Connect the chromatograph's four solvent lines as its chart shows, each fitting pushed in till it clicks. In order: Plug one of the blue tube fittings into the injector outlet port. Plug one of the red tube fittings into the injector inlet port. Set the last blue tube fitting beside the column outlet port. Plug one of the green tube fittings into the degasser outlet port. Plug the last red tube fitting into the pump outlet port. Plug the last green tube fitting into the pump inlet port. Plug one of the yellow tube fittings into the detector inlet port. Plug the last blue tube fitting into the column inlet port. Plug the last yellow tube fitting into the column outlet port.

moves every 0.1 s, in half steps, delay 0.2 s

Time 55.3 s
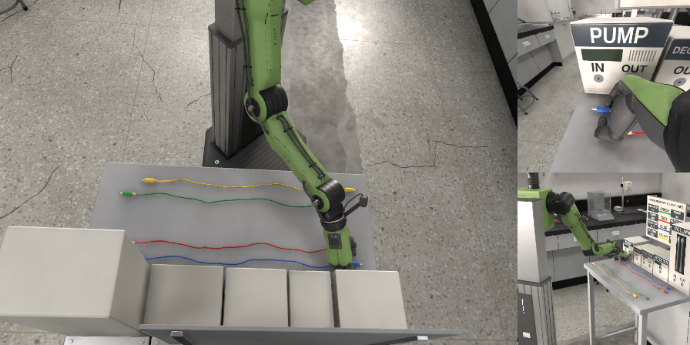C562 R589752321555583491483500401011t517529606i517566608m506543574r490540566e524697408

Ri500495500
Rt500501500i501495500
Rt500502500i501494499
Rt500503500i501495500
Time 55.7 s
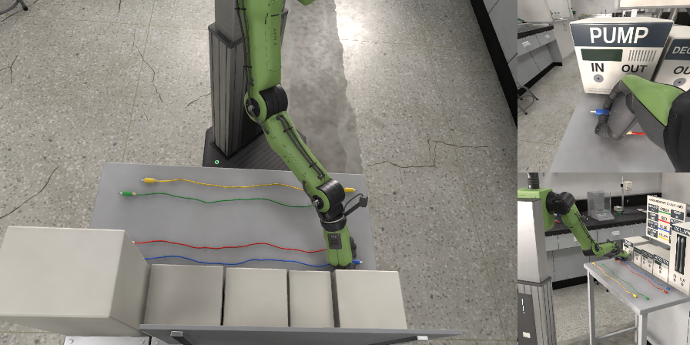C562 R589752321555583491483500401004t518532606i518559608m506543574r490540566e524697408

Rt500504500i500495500
Rt500504498i500495497m500500499
Rt502514492i503486490m500500497r500500498
Rt503523484i505479482r500500497
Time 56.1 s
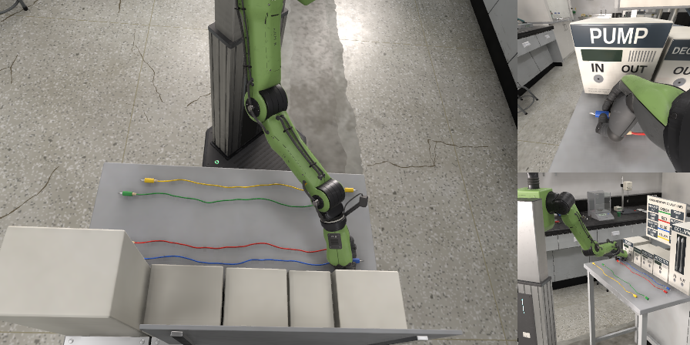C562 R589752321555583491483500401002t518533607i518557609m506543574r490540566e524697408

Rt503526482i505478482m500500497
Rt503528480i506476481m500500497r500500497
Rt503528479i505478484m500500497r500500497
Rt502525481i503484491m500500497
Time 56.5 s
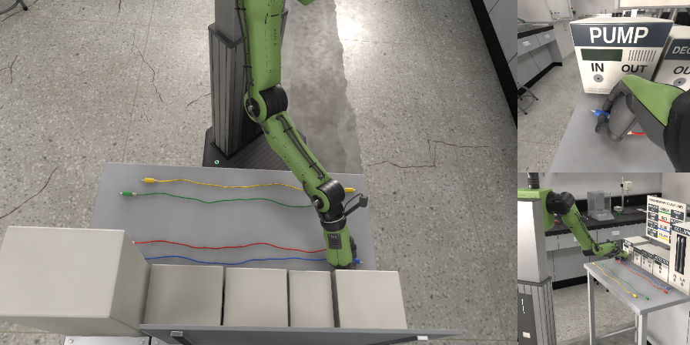C562 R589752321555583491483500401001t519532609i519554606m506544571r490540563e524697408

Rt502521485i503486494m500500497r500501497
Rt502520486i503487493m500500497
Rt502518487i503488493
Rt500508493i500499498m500500502r500499502
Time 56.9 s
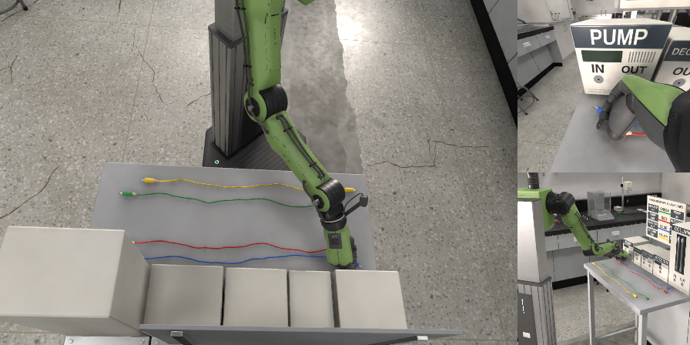C562 R589752321555583490483500401000t519538606i520548604m506544567r490541559e524697408

Rt499495500i498513503r500499506
Rt498489500i497519504m500500507
Ri497518505r500500505
Ri498514503m500500505
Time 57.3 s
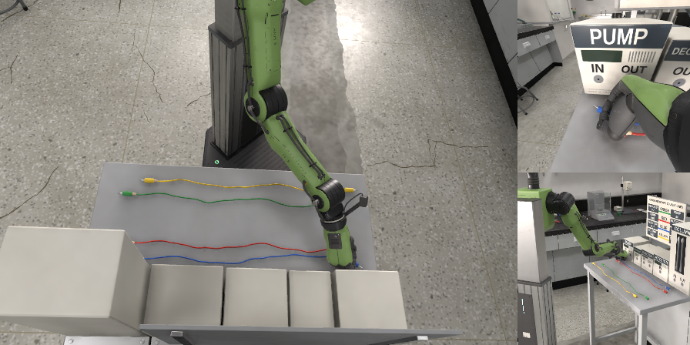C562 R589752321555583490483500401000t518537605i519554604m507544568r490540563e523697408

Rt500497500i498510502
Ri500502500
Ri500498500
Ri500496500
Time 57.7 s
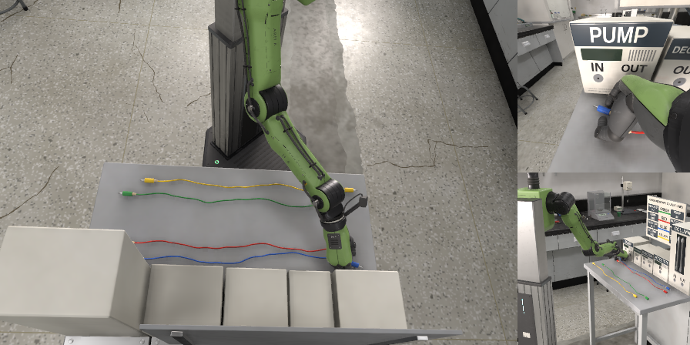C562 R589752321555583491483500401015t517527606i517571608m507543574r490540566e523697408

Ri500497500
hold
hold
hold
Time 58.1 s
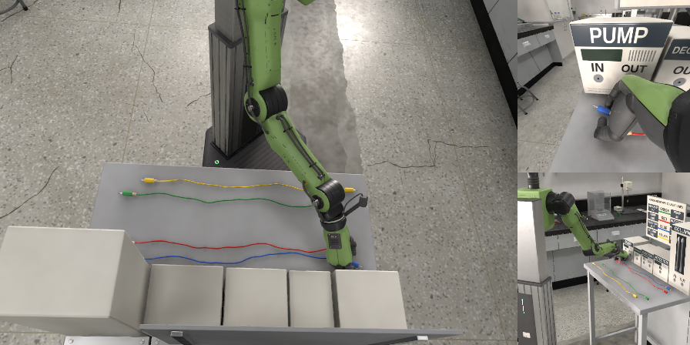C562 R589752321555583491483500401014t517526606i517568608m507543574r490540566e524697408

R500496500
R500484500
R498470501500502500500
R495462504
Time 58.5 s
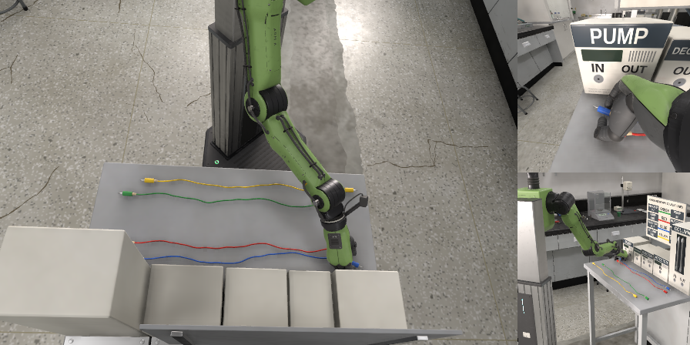C562 R589752321555583491483500401014t517526606i517567608m507543574r490540566e524697408

R488464508498502501500
R474476510498504501500
R466488511
R469498507500504500500
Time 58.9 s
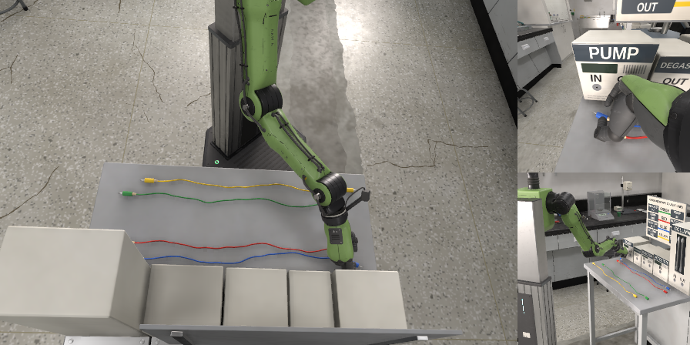C562 R587744322554583489482499402014t517526606i517567608m507543574r490540566e520698409

R477498499500504500500
R488498495
R495500497
hold
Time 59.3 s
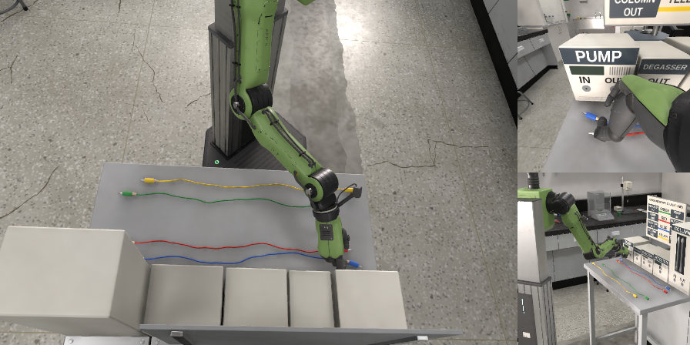C562 R581743322554583487479499402014t517526606i517567608m507543574r490540566e514699411

R498500501
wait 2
R508508500
R517516501502496499500
R525522501
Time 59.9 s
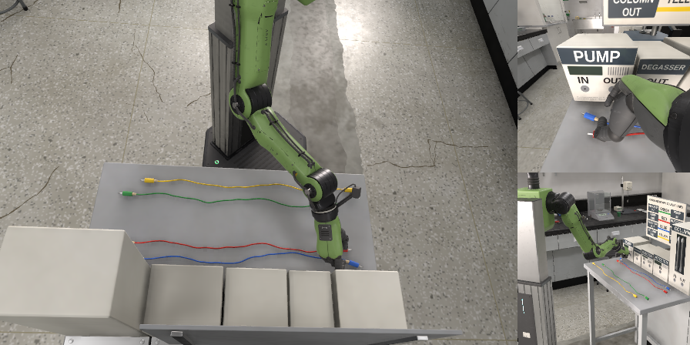C562 R581743322554583487478499402014t517526606i517567608m507543574r490540566e514699411

R529524499502494499500
R527524498
R520524498500496500500
R514520498
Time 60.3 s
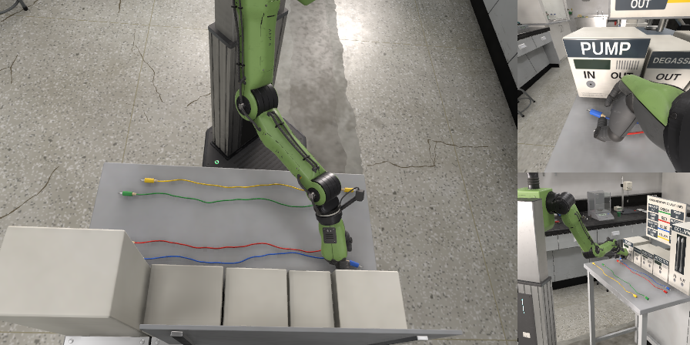C562 R585748322554583489481500402014t517526606i517567608m507543574r490540566e518699410

R506514498500498500500
R502506499
R500504500
hold
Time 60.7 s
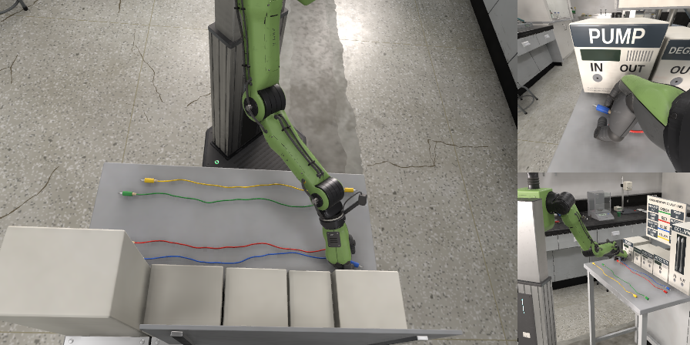C562 R589752322555583491483500401014t517526606i517567608m507543574r490540566e522698409

hold
hold
Rt500504500i500495500
hold
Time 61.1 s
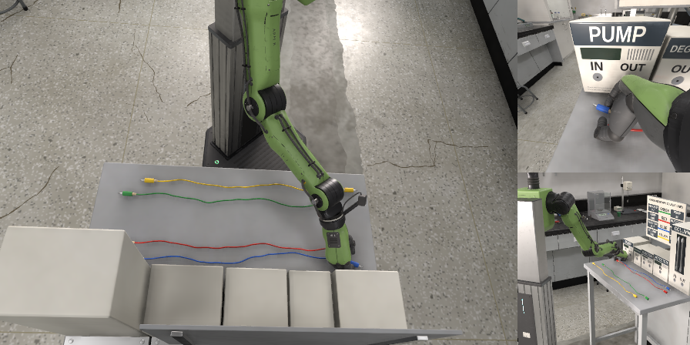C562 R589752322555583491483500401014t517526606i517567608m507543574r490540566e523698409

Ri500495500
Rt500502500i501495500
Rt500502500i501495500
Rt500502500i501495500
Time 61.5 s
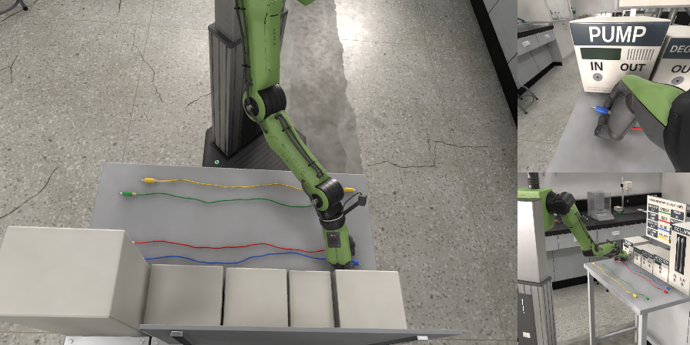C562 R589752322555583491483500401008t517530606i518563608m507543574r490540566e523698409

Rt500503500i500495500
Rt500503500i500495500
Rt500504500i500495500
Rt501507496i502492495m500500499r500500499
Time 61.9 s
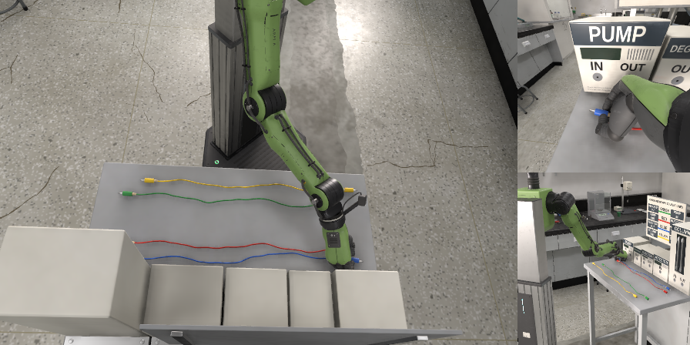C562 R589752322554583491483500401003t517533606i519557608m507543574r490540566e523698409

Rt502517489i504483487m500500497r500500497
Rt504525482i506477479
Rm500500497r500500497
Rt504527481i506475479m500500497r500500497
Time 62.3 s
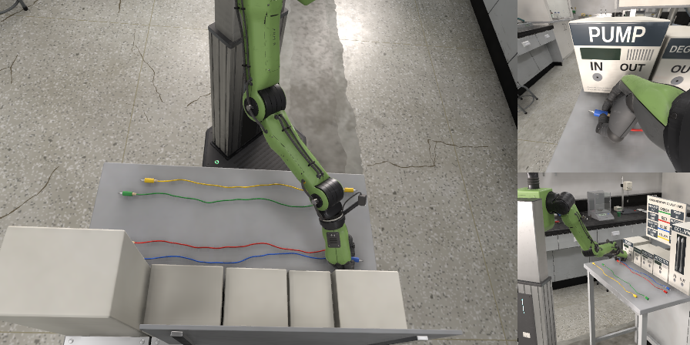C562 R589752322554583491483500401002t518533607i519556609m507544573r490540565e523698409

Rm500500497
Rt503528479i506476480m500500497r500500497
hold
R500500500t502529477i505477482m500500497r500501497
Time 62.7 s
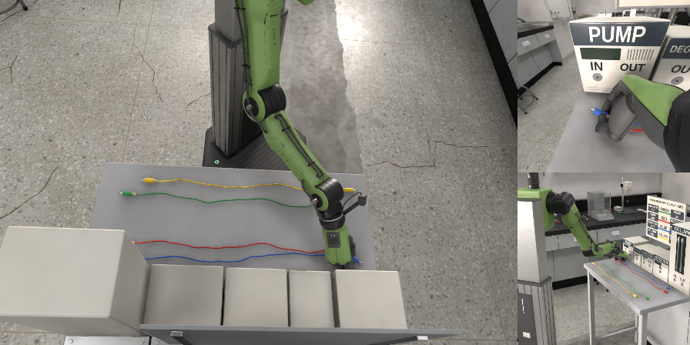C562 R589752322554583491483500401002t519533609i519555608m507544569r490540561e523698409

hold
Ri505478483m500500497r500501498
R500498500
R500488500
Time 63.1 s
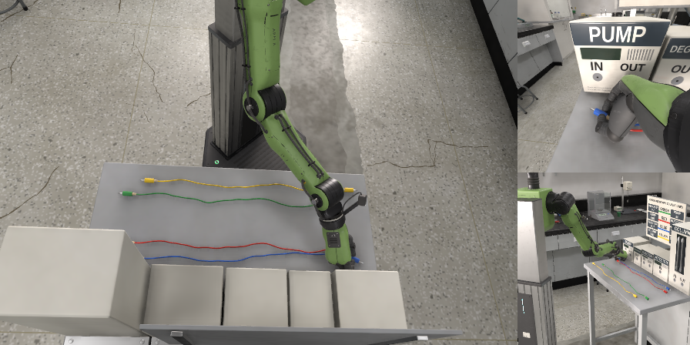C562 R589752322554583491483500401001t519532609i519554607m507544566r490541558e523698409

R498474501500502500500t503529476i505478484m500501498r500501499
R489460504503508497500
R476454510508516493500
R455450512510524491500
